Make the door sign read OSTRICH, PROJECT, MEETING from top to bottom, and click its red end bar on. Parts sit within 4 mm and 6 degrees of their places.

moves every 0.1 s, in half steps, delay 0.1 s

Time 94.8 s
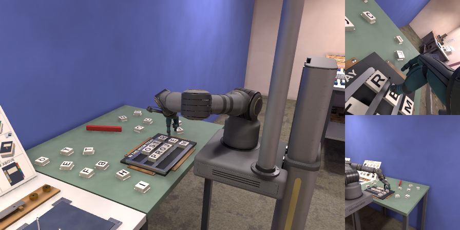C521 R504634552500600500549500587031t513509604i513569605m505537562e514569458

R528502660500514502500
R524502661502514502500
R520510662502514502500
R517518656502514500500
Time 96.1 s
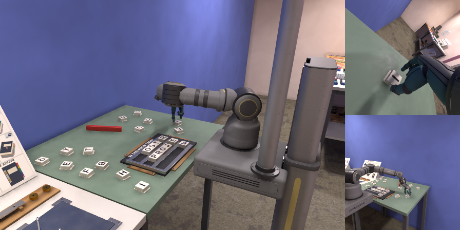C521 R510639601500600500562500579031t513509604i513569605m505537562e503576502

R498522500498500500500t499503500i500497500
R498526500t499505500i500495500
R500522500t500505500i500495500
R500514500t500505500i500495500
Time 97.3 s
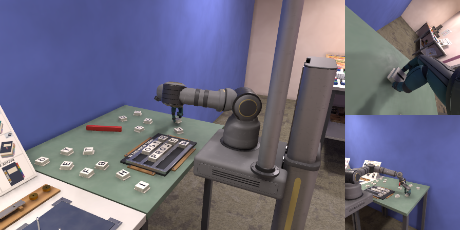C521 R509639599499600500561501579018t513518604i514560605m506537559e503574499

R473468387500486500500t501514497i501486496m500500497e504474380
R468478368500482500500t501510498i502490498e514476364
R467490360500482500500t500508499i501492499m500500498e527480363
R467500360500482498500t500506499i500494499m500500498e538488367
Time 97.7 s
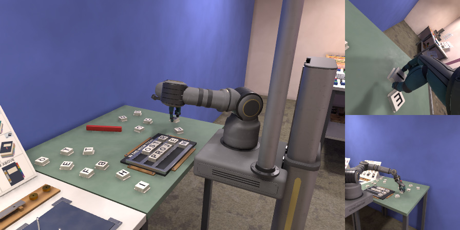C521 R505633581499600500554500584019t513517604i513560605m506537556e505570478

R468508366498484498500t500504499i500495499m500500499e546494375
R474516391498486498500i501496499m500500501
R482518420498490498500t500503500i501497500m500500503
R490516457t500507499i501494499
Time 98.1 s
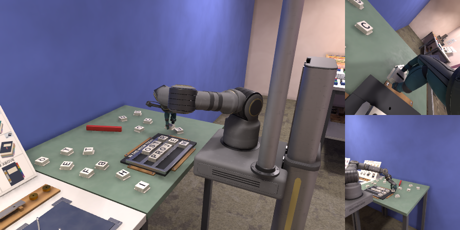C521 R500634561499600500547500588020t513516604i512560605m506537555e511569463

Rt501512498i501488497m500500501
Rt501516497i502485496m500500498
Rt501514497i501486497
Ri501488497m500500498
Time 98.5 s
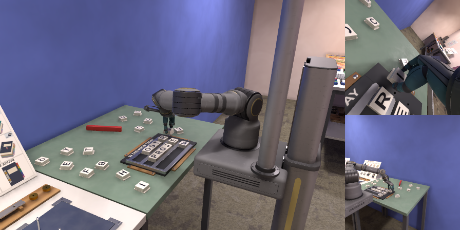C521 R499636555500600500545500589019t513516604i513560605m506537556e513570459

R500502500t501512498m500500498
R498514502t501511498i502489498m500501498
R498526502t500508499i501493499
R498530502t500503500i500498500m500500501
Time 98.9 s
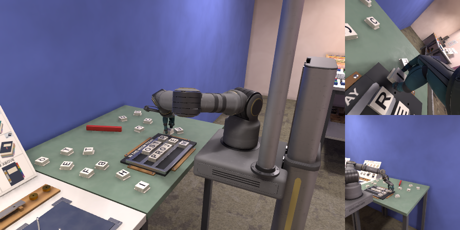C521 R499638555500600500545500589020t513516604i512560605m506538553e513570459

R498526498t500499500i499500500
R496516491t500499500i500501500
R493506485t500498500i500502500
R488500474t500498500i500502500
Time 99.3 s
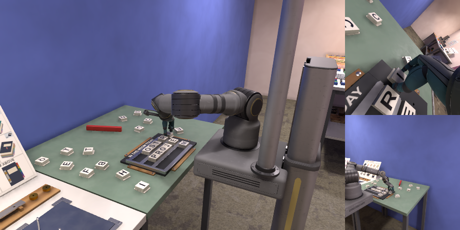C521 R499642555500600500545500589022t512515605i512562605m506537554e513572459

R482498467t500494500i500506500m500499501
R479498460t500495500i500506500m500499504
R476498458i501505500m500500505e521512467
R478500456m500500505
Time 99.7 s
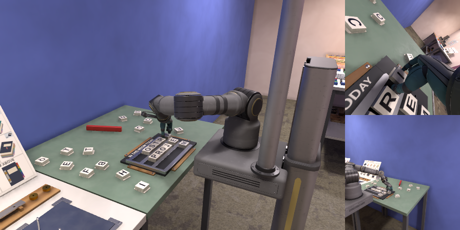C521 R495642549500600500545500589029t512510605i512568606m506536557e516572454

R478500458m500500504
R485500471500500500500
hold
hold
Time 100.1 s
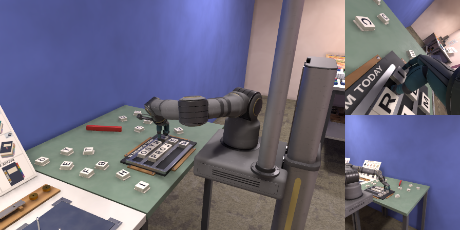C521 R492642542500600500545500589031t512509605i513569606m506536562e519574450

Rm500500501
hold
R500496502
R500480502
R499464506
R493456524500498500500
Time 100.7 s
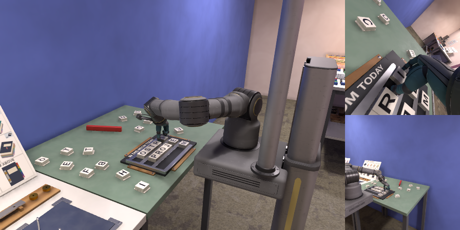C521 R492640542500600500545500589031t512509605i513569606m506536562e519573450

R483462551500496500500
R467476591500492500500
R456488625500490500500
R451496646500488500500e435510623
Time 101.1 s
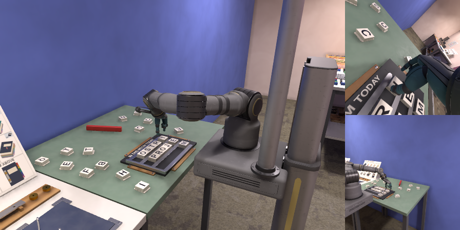C521 R490634549500600500543500590031t512509605i513569606m506536562e515570455

R448500653500486500500
R449502655500486502500
R447504655500486502500
R449510655500486502500
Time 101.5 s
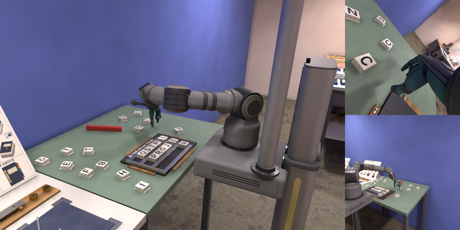C521 R480634576501600499535500594031t512509605i513569606m506536562e504573484

R449518649500486502500
R460526622502488502500
R471530589
R484524547500494502500
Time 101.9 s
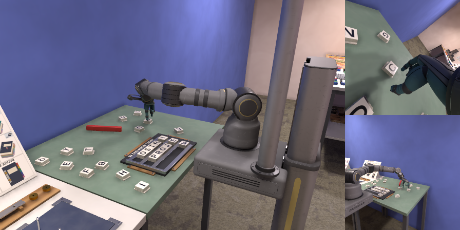C521 R472637600501600500529500596031t512509605i513569606m506536562e504578508

R490514521
hold
R498502500500500502500
R500500500
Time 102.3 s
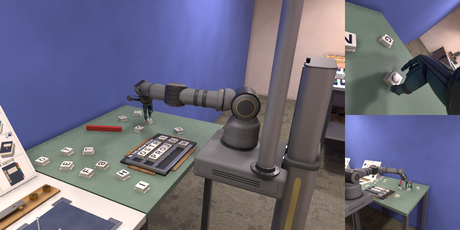C521 R470639604501600499527500596031t512509605i513569606m506536562e505580512

hold
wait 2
R502498500
hold
hold
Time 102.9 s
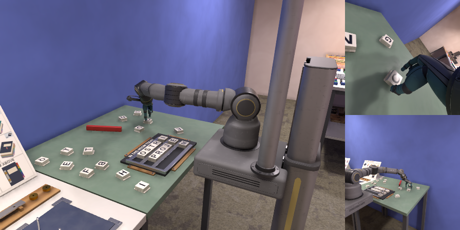C521 R470639604500600500527500596031t512509605i513569606m506536562e505580512

hold
R502512500500502500500
R502522500t500503500i500498500
R502528500502502500500t500505500i500496500
R502522500i500495500
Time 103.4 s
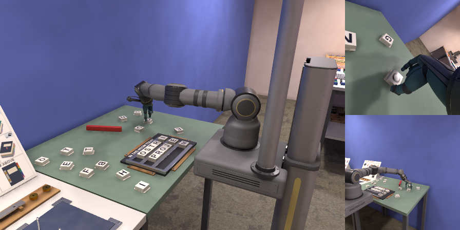C521 R470641604500600500528500596030t512510605i513569606m506536562e505580511

R500516500t500504500i500495500
R500508500t500504500i500495500
Rt500504500
R500498502t500505499i500494499
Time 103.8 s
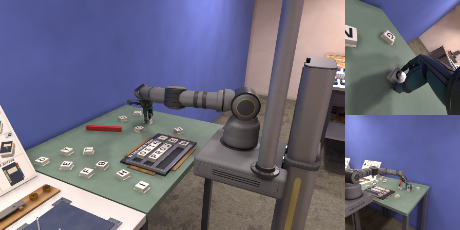C521 R470644603500600501528499596021t513515605i513562606m506536562e505582511

R502480500t501517496i502482495m500500498
R503462497t503528491i504471490m500500497e495484489
R513452483500502500500t503526492i504474491e491478467
R522454462500504500500t502524493i503476492m500500497
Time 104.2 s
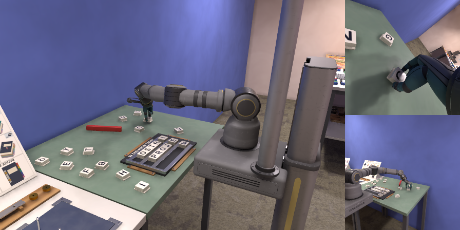C521 R471640603500600501528499596018t513518604i514560605m506536560e505580510

R540460432500508500500t502520495i502480494m500500497
R555466406500510500500t501516496i500483495
R567478387498512500500t501512497i500488497m500500497
R571490379498512500500t501509498i500491498
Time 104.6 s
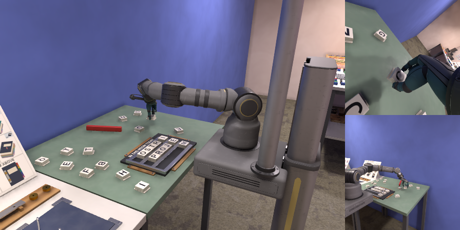C521 R479634589499600501533499594019t512517604i512560605m506536557e503573492

R571498379498514498500t501507499i501494499m500500497e519478375
R572500381500514498500t501506499i501495499m500501498e528486379
R572504383500514498500t501509499i501492499e537494381
R569508386500512498500t501512498i501489498
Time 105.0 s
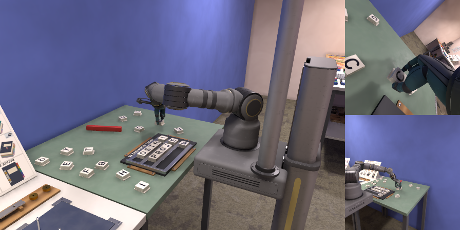C521 R489633572499600501539500592020t513516604i513561605m506537554e506570476

R557514407500510498500t501514497i502486497
R540518434t501513498i502487497m500500499
R523516464498504498500t501511498i502489498
Rt500509498i501490498
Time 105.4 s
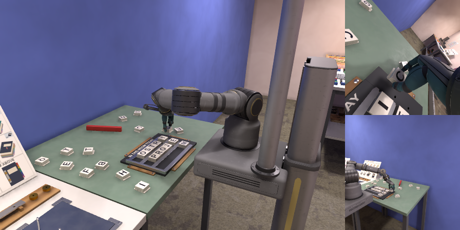C521 R498636556499600501544499590019t513517604i513560605m506537553e513569460

R503502497498502498500t500508499i500491499
Rt500507499i500492499
hold
R500502502t500505499i501495499m500500501
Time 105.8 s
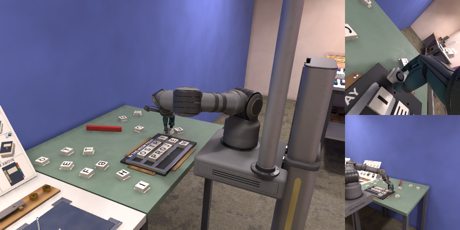C521 R499636555500600500545500590020t513516604i512560606m506537553e513569458

R501514504t500504499i501496499m500500502
R501528504500502500500t500502500i501498500
R498532502t500501500i500499500m500500499
R498528498t500500501i499500500
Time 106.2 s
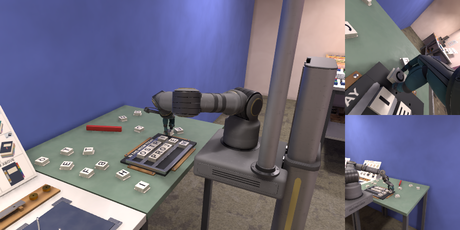C521 R499639555500600500545500589021t512515604i513561606m506537554e513570459

R496516493t500499500i499501500
R493506485t500499500i500502500
R486500474t500498500i500503500
R482498465t500495500i500507500m500500501
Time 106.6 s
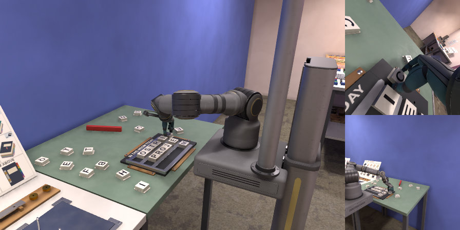C521 R498642553500600500545500589024t512514605i512563606m506537553e513572458

R479498460t500494500i500507500m500500505
R478498458t501496500i501504500m500498506e521512467
R478500456m500499506
R479500460t500500499m500500505
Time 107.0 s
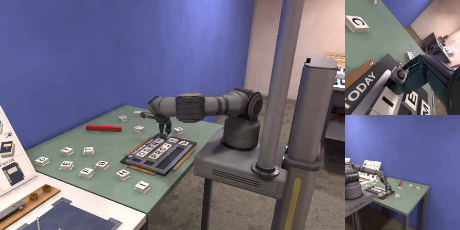C521 R494642546500600500545500589031t513509605i513569606m506536559e517573453

R486500472
hold
R497500497
Rt500500501
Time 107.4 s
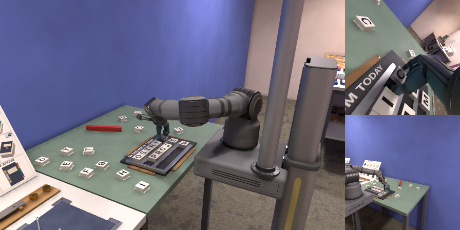C521 R492642542500600500545500589030t513510604i513569606m506537562e518574451

hold
hold
R500480502
R499462504500498500500
R489452515500484500500
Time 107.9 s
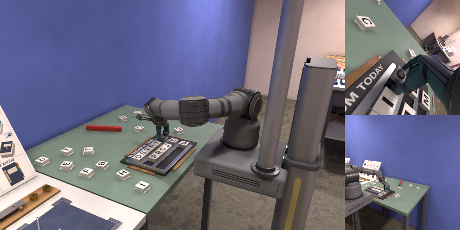C521 R492641542500600500545500589030t513510605i513569606m506537562e518573451

R478460530500466498500
R456476551500438500500
R440490569500416500500
R430498581498402500500e473398600
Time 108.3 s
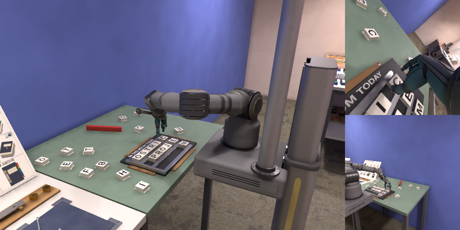C521 R488634547500600500524500597030t513510605i513569606m506537562e517564455

R427502586500398500500
R431502583500400500500
R432500581500404502500
R433500577501408504500e548400723
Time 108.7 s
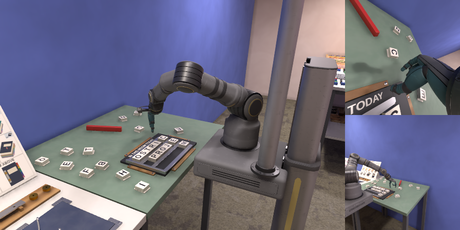C521 R477635559502600499473502596030t513510605i513569606m506537562e514549473

R433500575501412506500e555446707
R438504569503418505500e545488672
R450512558501432506500e527516629
R463518543501450504500e511528588
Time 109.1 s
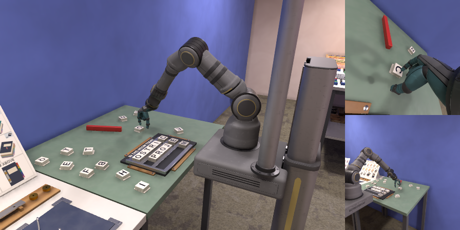C521 R465637572502600500425501566030t513510605i513569606m506537562e521538512

R479516523498472502500
R488510509
hold
hold
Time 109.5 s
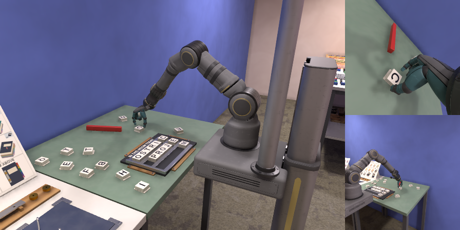C521 R462639577501600500415501553030t513510605i513569606m506537562e521541518

hold
R500510500500498502500
R500522498500496502500t500502500i500499500
R502528500t500504500i500496500
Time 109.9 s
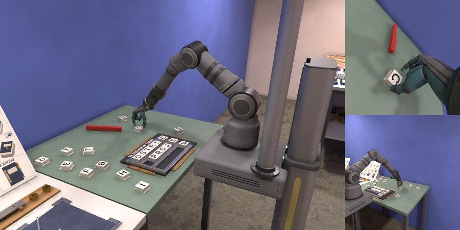C521 R461641576500600500415500552030t513510605i513569606m506537562e522542519

R500524500t500504500
R500516500t500504500i500495500
R500508500t500504500i500494500
Rt500504500
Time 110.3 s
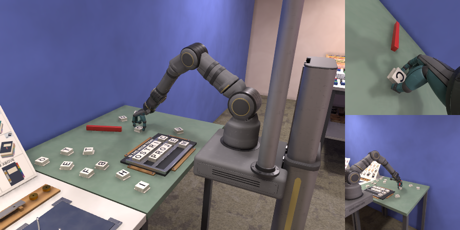C521 R461644576500600500414500552023t513515605i513563606m506537562e522543521

R500498500t500510498i501489498
R500480500t501519495i502481494m500500497
R504462499500496500500
R519452492500482500500t501514497i501487497
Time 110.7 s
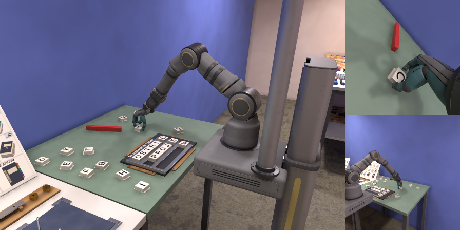C521 R461643576500600500414500552019t513517604i513560605m506537560e522543521

R540454479500462500500t501512498i502489498m500500497
R572460463500432500500t501511498
R599466449500408500500t501510498i502490498m500500497
R615478439498390500500t501508498i501492498m500500497
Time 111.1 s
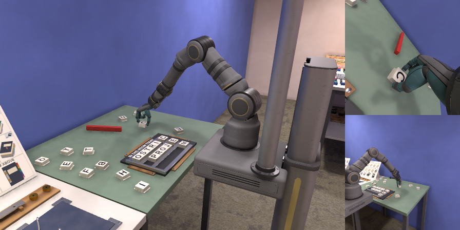C521 R469635572500600501404499529019t513517604i513560605m506537557e528537521

R622490434498384498500e543480517
R622498434498382498500t501508499m500500498e528492516
R622500434498382498500t501513498i501488498m500501498
R623504436498382498500t501519495i501482495
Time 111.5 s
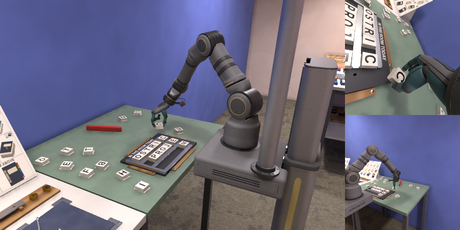C521 R489633561499600501407500463020t513516604i513560605m506537554e537531524

R619508436498386498500i502482495
R599514449498406498500t501518496i502483495
R571518461498432498500t501514498i502486497
R540516479497462497500t501512498i501488497
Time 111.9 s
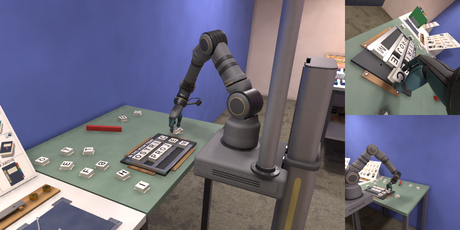C521 R509635551499600500449500414019t513517604i513560605m506538553e540531526

Rt501510498i501490498
Rt501508499i501493499
Rt501506499i501495499m500500501
Rt500505499m500500502
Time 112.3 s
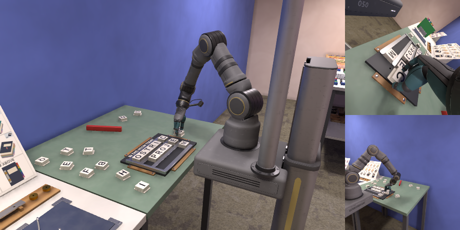C521 R511636550500600499455500411020t513516605i513561605m506538553e539532526

R500502500t500505499i500496499m500499503
R498514500500498500500t500507499i501493499
R498526498m500500501
R495532497502498500500t500502500i500498500m500501499
R494526491t500499500i500501500
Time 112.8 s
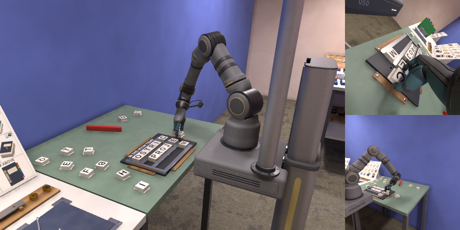C521 R511638550500600499456500410020t513516604i513561605m506537556e538533527

R493514487t500498500i500501500
R492504483t500498500i500502500
R486500474t500497500i500502500
R482498465t500495500i500506500m500499501
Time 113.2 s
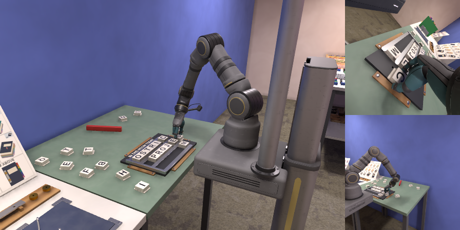C521 R510642548500600500456500410023t513514604i513562605m506538555e537534527

R478498458m500499504
R478498456m500500505
R478500456i500502500m500500505
R478500458m500500504
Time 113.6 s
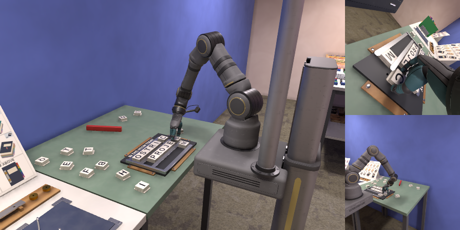C521 R507642541500600500456501410030t513510605i513568605m506537558e537532525

R485500469
Ri500501500
hold
hold
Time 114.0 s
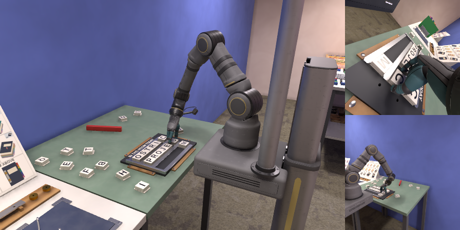C521 R504642536500600500456501410031t513509604i513569605m506537562e537531522

hold
R498480500e503490487
R496462501500502500500e510482479
R479454505500510500500e511480475
R455460510500522500500
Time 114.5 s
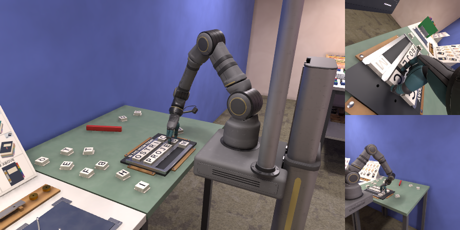C521 R504639535500600500456500410031t513509604i513569605m506537562e537529521

R418476518498540500500
R389488525498554502500
R369498527500564502500
R361500527500568502500
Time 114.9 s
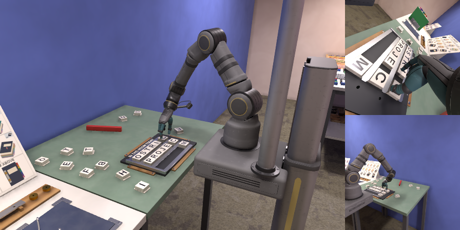C521 R493634538500600500440500420031t513509604i513569605m506537562e537529519

R361500527500568502500
R361500529500568502500
R361500529500568502500
R359500530500570502500e446538479
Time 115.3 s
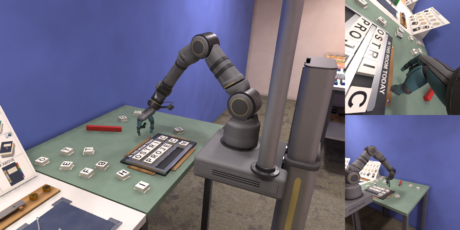C521 R466634543500600500412500453031t513509604i513569605m506537562e528535518

R361498529500570502500e440544470
R365498528502568502500
R390496523502554502500
R420496516503540503500
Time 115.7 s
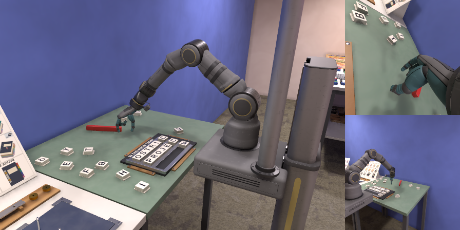C521 R443634547501600499400501491031t513509604i513569605m506537562e518543513

R455498508
hold
R495500503500504502500
R500500502500502500500
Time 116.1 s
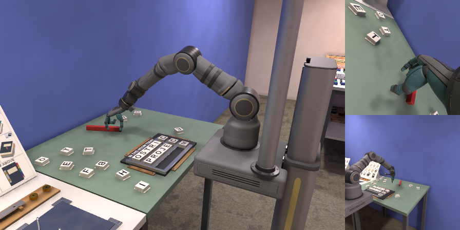C521 R435634549499600500400499504031t513509604i513569605m506537562e515546511

hold
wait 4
R500500502
R501500504
hold
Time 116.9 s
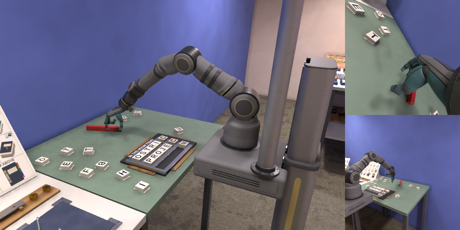C521 R435634549500600500400500505031t513509604i513569605m506537562e515546511

hold
hold
hold
B500506500
B500517500
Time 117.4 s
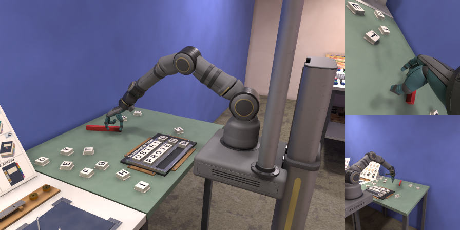C521 R435634549500600500400500505031t513509604i513569605m506537562e515546511

B501531500
B501543500
B501553500
B501561500
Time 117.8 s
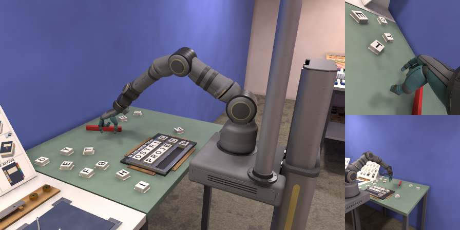C521 R428634535500600500400500505031t513509604i513569605m506537562e508546497

B501567500
B502570500
B502570500
B502568500
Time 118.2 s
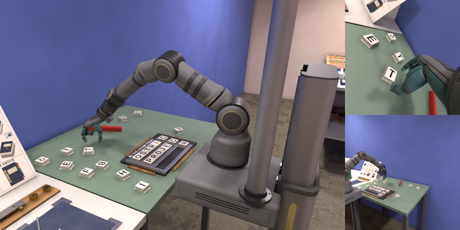C521 R417634514500600500400500505031t513509604i513569605m506537562e499546479

B501563500
R502498502 B501555500
B501545500
B501534500
